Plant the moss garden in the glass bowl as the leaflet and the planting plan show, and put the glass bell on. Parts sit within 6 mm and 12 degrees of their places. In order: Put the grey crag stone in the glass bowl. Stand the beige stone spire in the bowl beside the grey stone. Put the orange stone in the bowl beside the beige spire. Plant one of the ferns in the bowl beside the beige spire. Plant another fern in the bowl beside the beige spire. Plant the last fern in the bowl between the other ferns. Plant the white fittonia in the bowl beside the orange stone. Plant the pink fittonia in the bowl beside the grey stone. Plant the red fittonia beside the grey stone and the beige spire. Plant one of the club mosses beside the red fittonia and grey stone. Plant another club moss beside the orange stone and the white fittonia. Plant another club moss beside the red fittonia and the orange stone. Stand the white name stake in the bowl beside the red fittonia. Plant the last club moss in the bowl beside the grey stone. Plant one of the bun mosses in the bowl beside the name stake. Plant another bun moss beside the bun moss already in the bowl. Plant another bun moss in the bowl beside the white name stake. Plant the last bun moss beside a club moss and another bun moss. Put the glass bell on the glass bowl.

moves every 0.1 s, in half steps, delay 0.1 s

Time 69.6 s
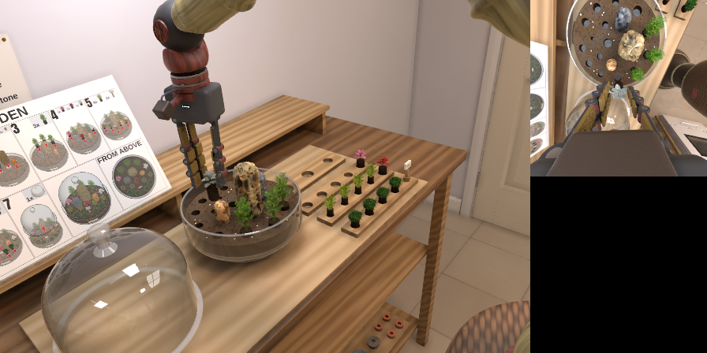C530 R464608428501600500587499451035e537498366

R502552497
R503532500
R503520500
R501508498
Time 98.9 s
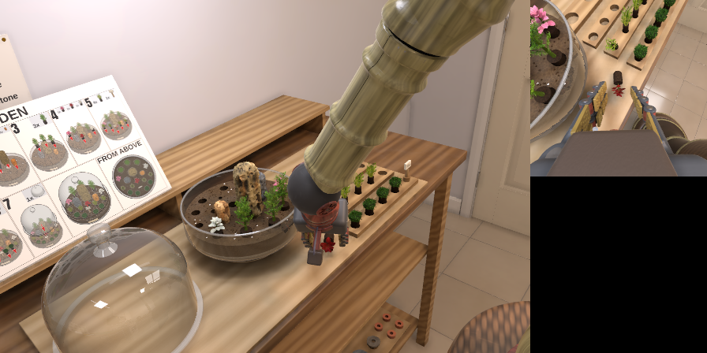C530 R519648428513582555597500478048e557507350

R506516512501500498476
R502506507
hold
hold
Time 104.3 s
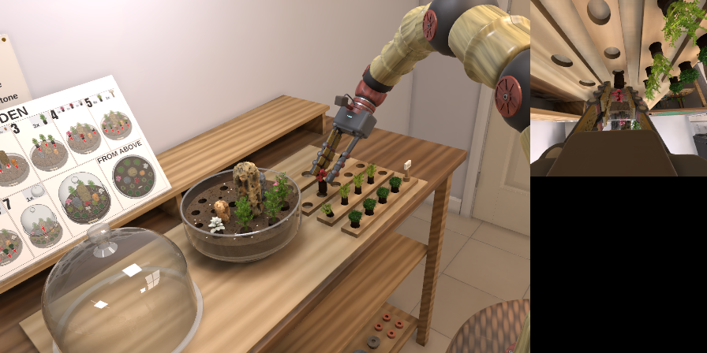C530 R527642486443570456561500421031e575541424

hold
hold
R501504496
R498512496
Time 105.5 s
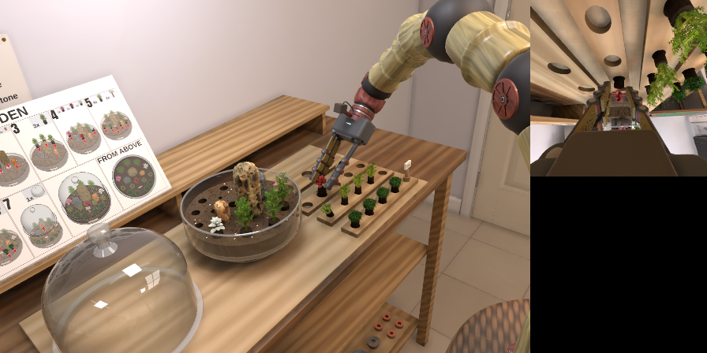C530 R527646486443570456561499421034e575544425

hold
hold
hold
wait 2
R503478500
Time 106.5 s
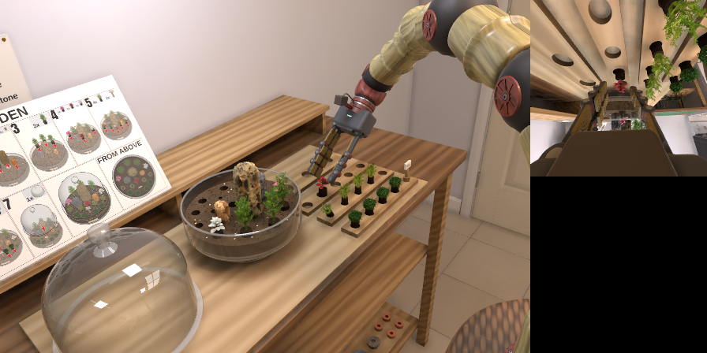C530 R528638486443570457561500421046e575537423

R499470494520492487500
R495490494529486477500
R494500491537480470500
R493504490542478467500
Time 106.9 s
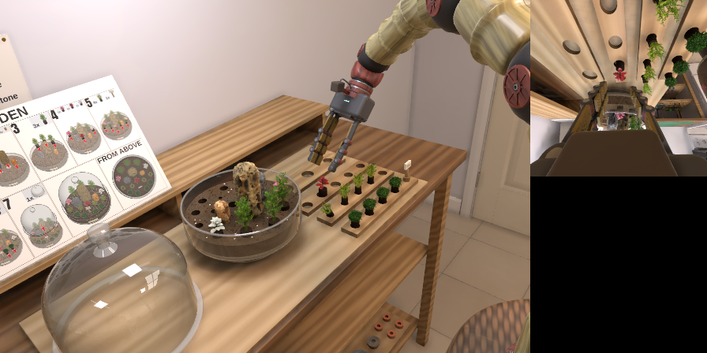C530 R527633486456583466567505426046e570526415

R494504488541478465500
R494502491539476464500
R496504492535476466500
R496502495527480470500
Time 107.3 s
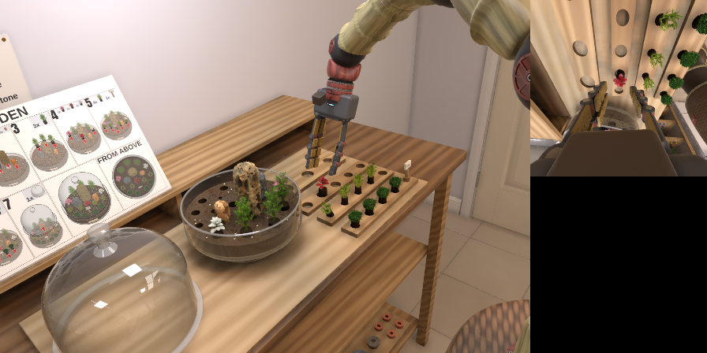C530 R526634484482597486580506440046e562515403

R496500495519486477500
R498498496515490483500
R499498494511492488500
hold
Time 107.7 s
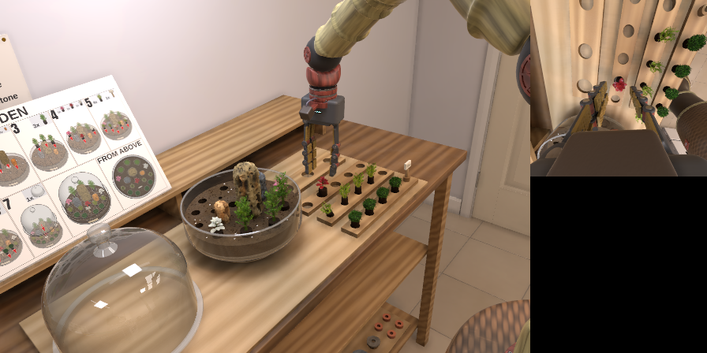C530 R525635484498600499586501449046e558512398

hold
hold
R502498497
hold
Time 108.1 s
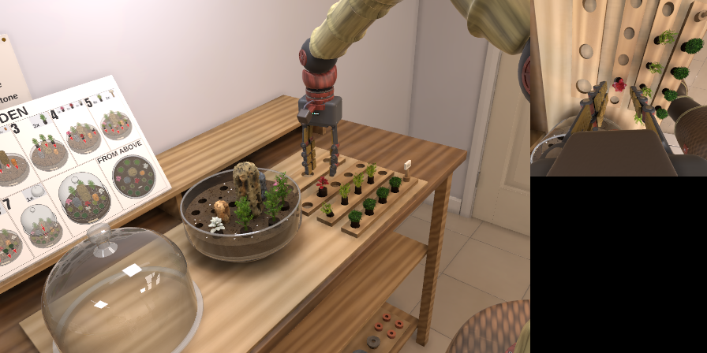C530 R525635484499600500587501450046e557512398

hold
hold
R502498497
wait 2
R501496496
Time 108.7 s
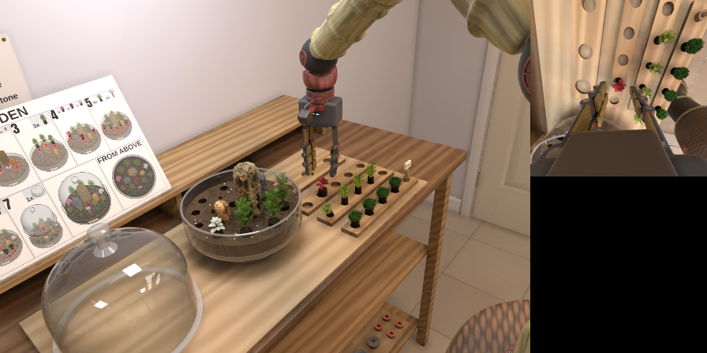C530 R525635484499600500587501450046e557512398

hold
R502502497500498500500
R502514497501492498500
R502526497501490498500
R501532496500494500500
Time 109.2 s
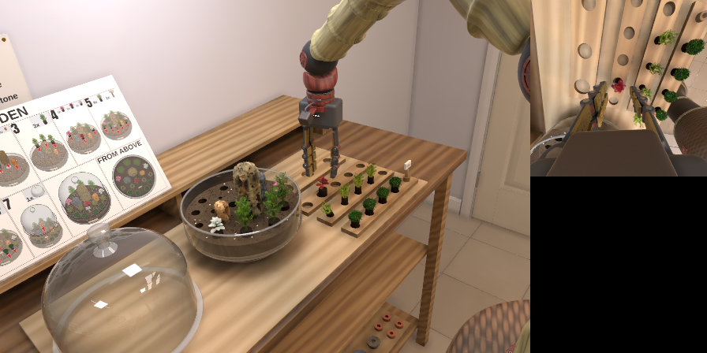C530 R525638483500600500588500453046e557514399

R501530496
R502522497
R501512498500500500481
R501504498
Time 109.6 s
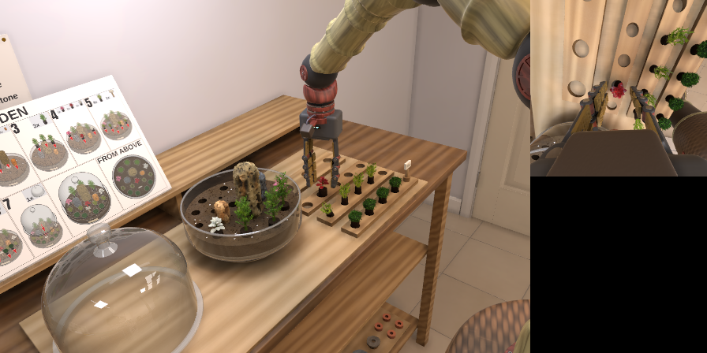C530 R525644483500600500589500454046e556516401

hold
hold
hold
hold
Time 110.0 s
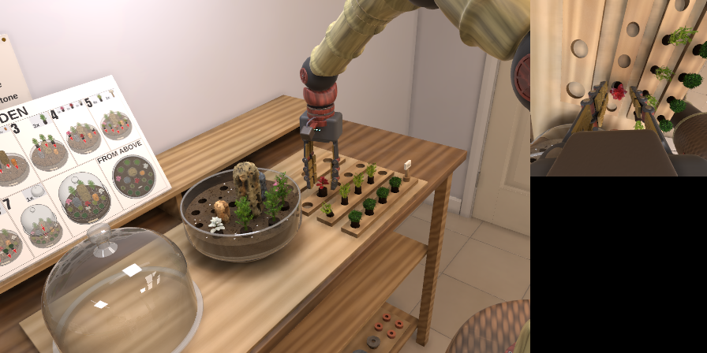C530 R525645483500600500589500454042e556517401

hold
hold
R501488496
R501474496
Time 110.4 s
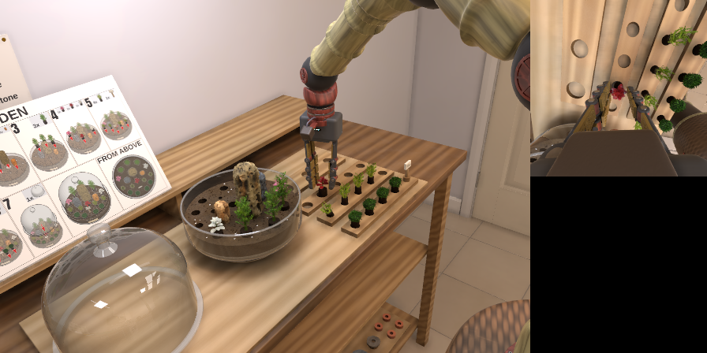C530 R525645483500600500589500454034e556516401

R496452495500494500500
R489430492500484500500
R475412484500470500500
R456404472500458500500
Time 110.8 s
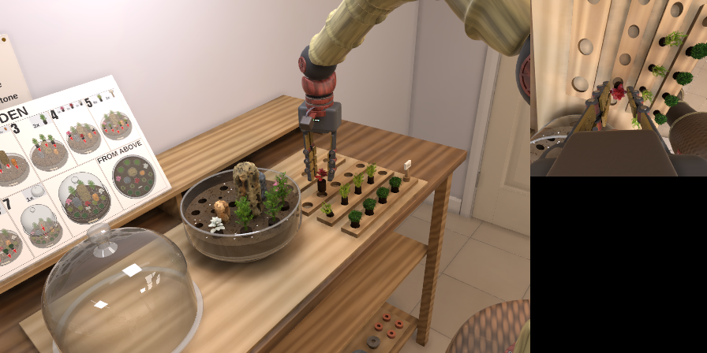C530 R523634483500600500592500462034e557510396

R441404466500450500500
R431406462500446500500
R428412459500444500500
R424418459497444500500
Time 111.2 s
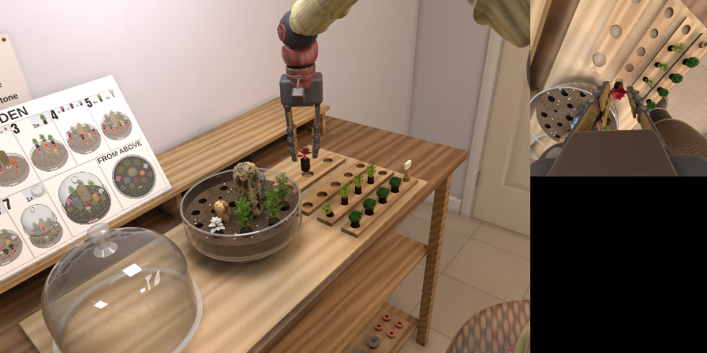C530 R510615476500600501600500498034e553503387

R420424456497442500500
R419430455499438502500
R416438453500436500500
R412446450500434500500
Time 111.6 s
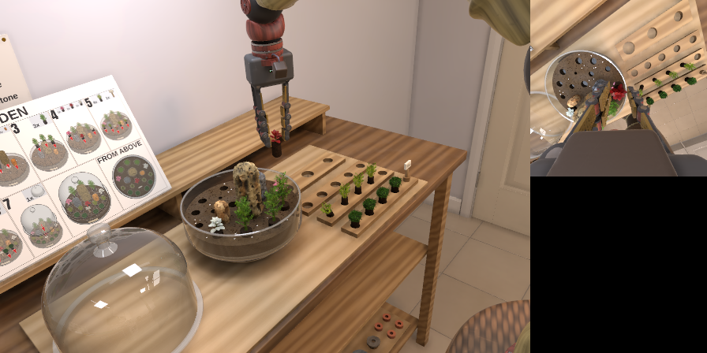C530 R493599467500600500591500541034e548500381

R412464450499434502500
R420488453499436502500
R436518465499446502500
R455548474499458502500
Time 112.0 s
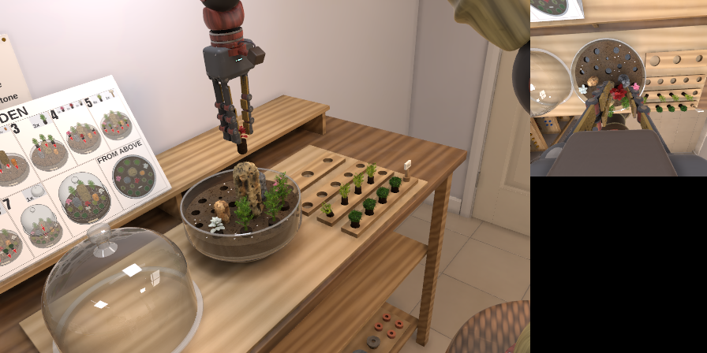C530 R475594458501600500563499578034e540502378

R475570484500470503500
R490582490502484501500
R499576494
R502560497
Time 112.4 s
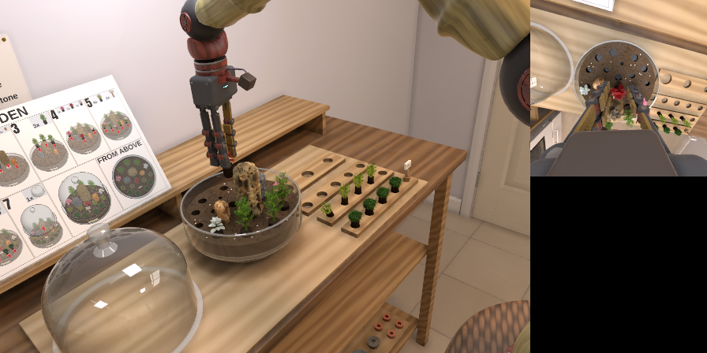C530 R470610455501600500547500588034e536507381

R502538497
R502526497
R502512497
R502504497
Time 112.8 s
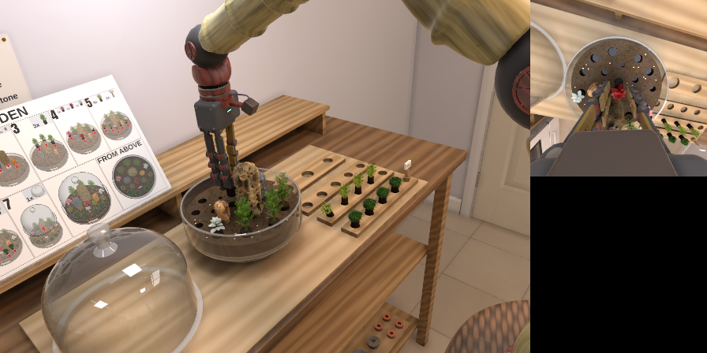C530 R470619455500600500548500588034e535509382

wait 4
R501496498
hold
R501496498
hold
hold
R501508496
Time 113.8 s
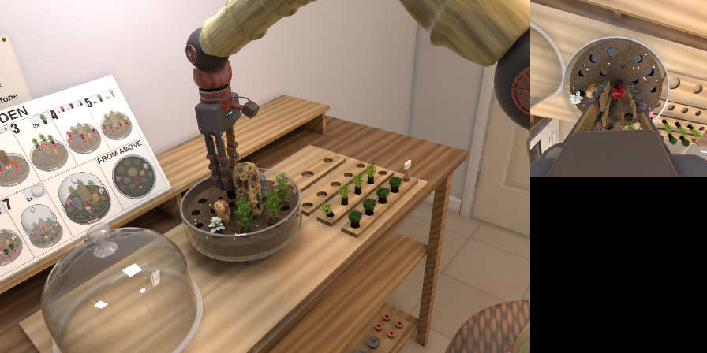C530 R470619455500600500548500588034e535509382

R501522496499498502500
R502530497
R501526498
R501520498
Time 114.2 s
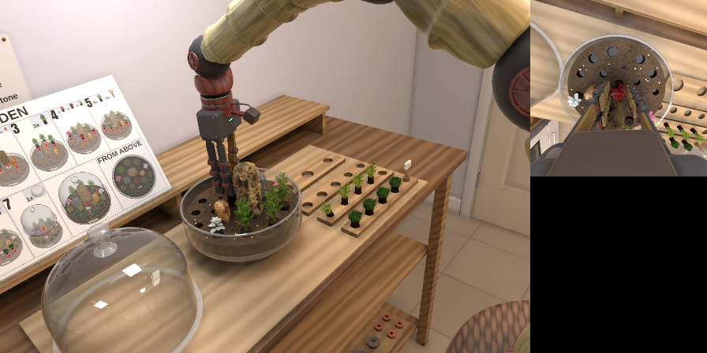C530 R470625455500600499547501588034e534511384

R502514497
R502510497
R502508497502500501510
R500504497502500501506
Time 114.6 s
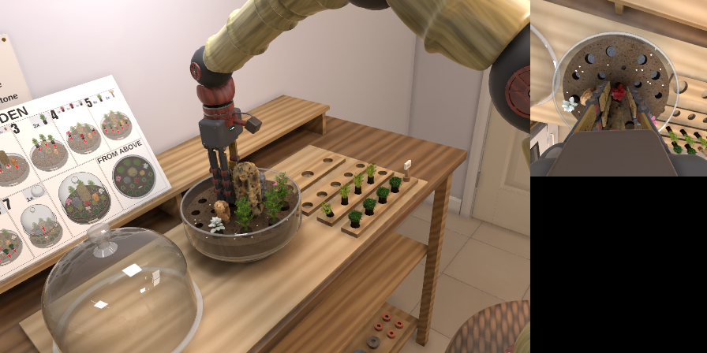C530 R470628455500600499547501588034e533512384

hold
hold
R502496497
hold
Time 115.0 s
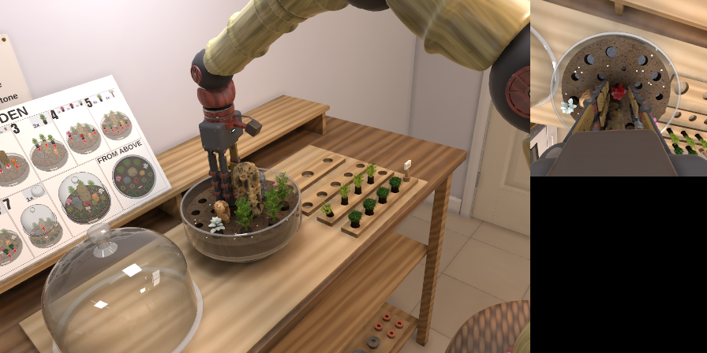C530 R470629455499600500547500588040e533512384

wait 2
R501482498
R501464498501500498500
R501438498
R501418496
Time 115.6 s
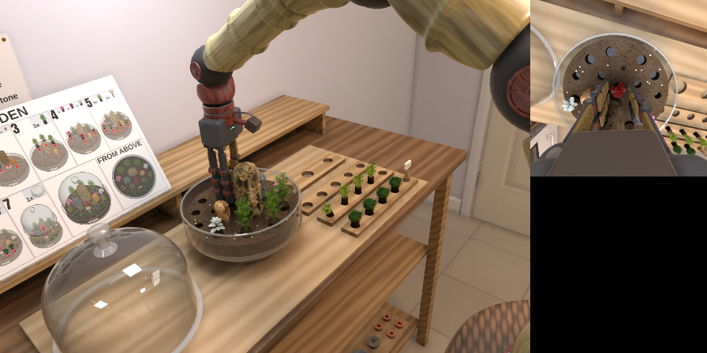C530 R470625455500600500547500588040e534510383

R501396496
R504390495
R506398499
R514420498498502499500
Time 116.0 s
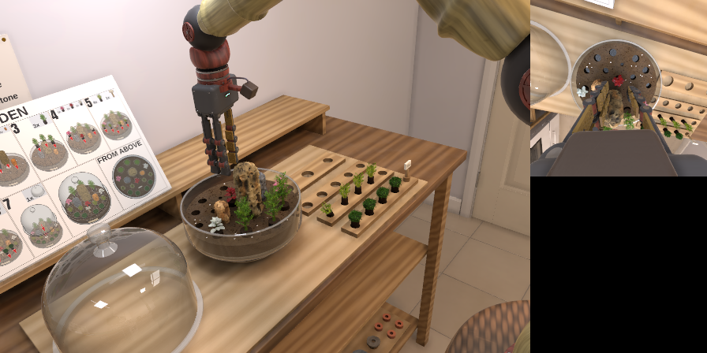C530 R471604455500600501547499588040e538503378

R536442499
R563460499498502499528
R592482501500502500500
R609502501500504500500
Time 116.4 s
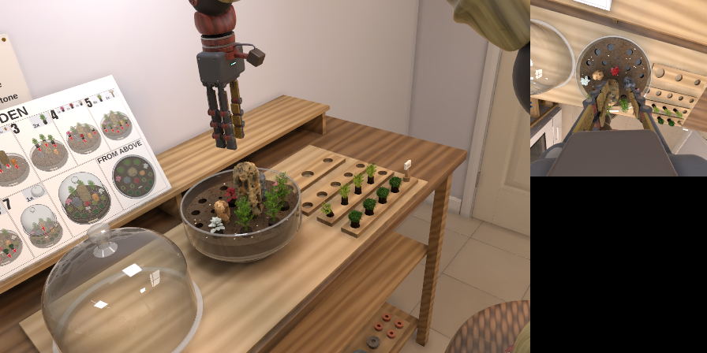C530 R480593456500600500548500588040e546497375

R613524502
R608538502500504500500
R600554502
R594564500
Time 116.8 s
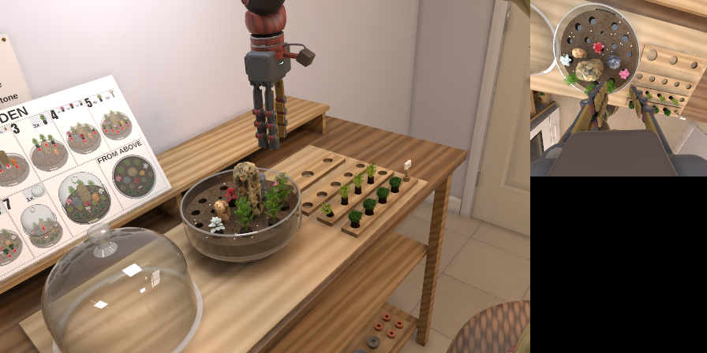C530 R503600456499600500550501586054e557493372

R584576500500502497500
R573584499
R556586499501502498500
R540580497
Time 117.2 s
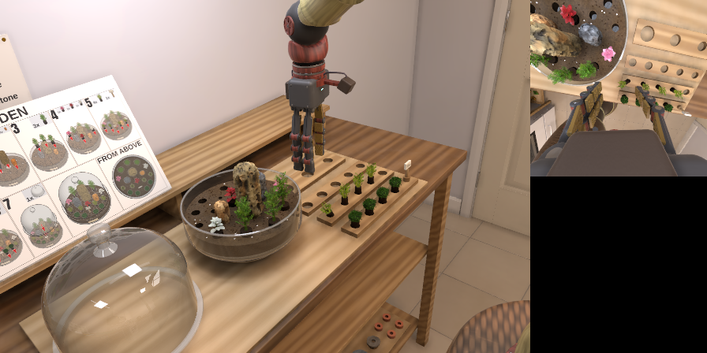C530 R518614457500600499551501586068e560495375

R522562497501502498500
R512544497
R504530498
R502520497
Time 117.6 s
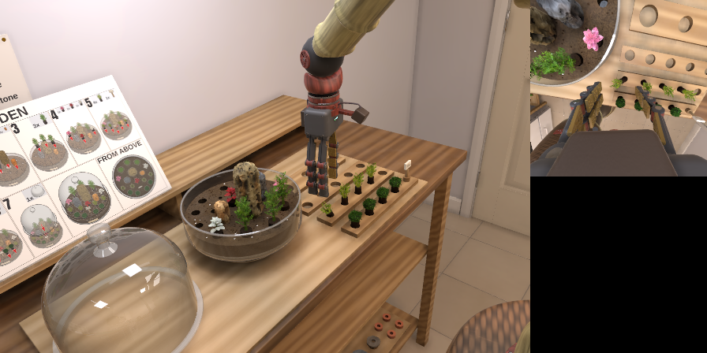C530 R524630457500600499552500585068e560499380

R502508497
hold
hold
R500496497
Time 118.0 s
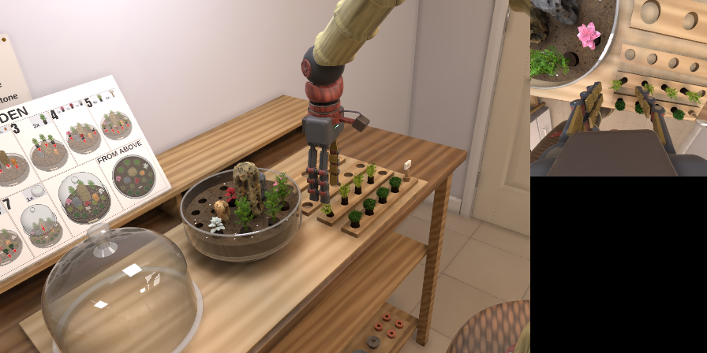C530 R524632457500600500552500585068e559500380

hold
hold
R501512498
R501526498
R501540498
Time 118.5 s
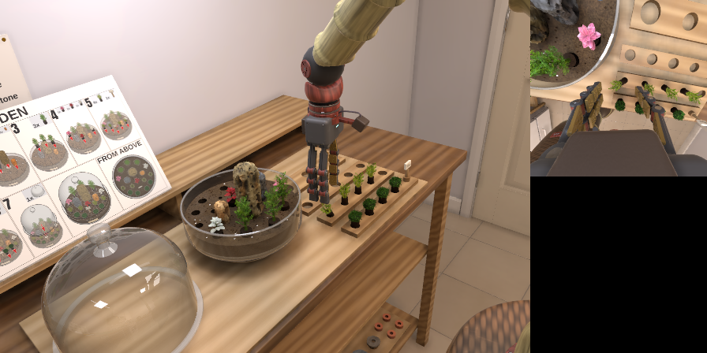C530 R524634457500600500552500585068e559501382

R500540497
R501534496
R502522497502500501491
R503510500
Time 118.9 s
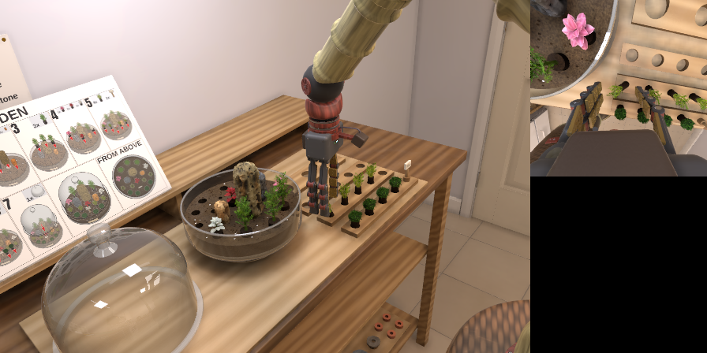C530 R524643457500600500552500585068e557505385

R504500501500500500483
R505496504
R505496504500500500477
R506496505
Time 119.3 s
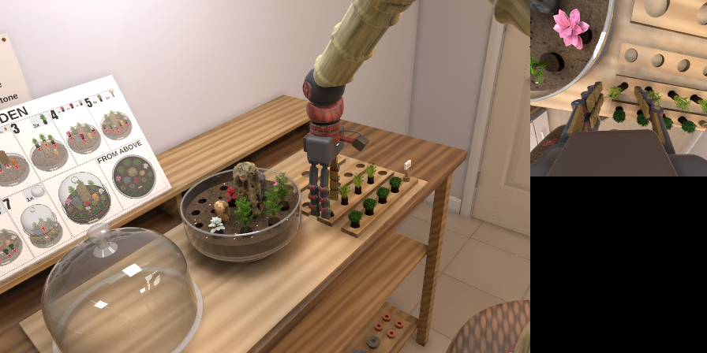C530 R525644458500600500552500585058e557505386

R506496505502500501482
R506498505
R505496504500500500493
R505494504
